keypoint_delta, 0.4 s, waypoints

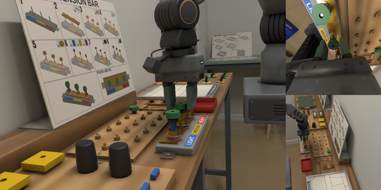R 74 134 567, 0 100 1, -89 0 45, 37. Camera 202, -1 19 98, 100 8 0

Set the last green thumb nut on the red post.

R488483518505500510497500490
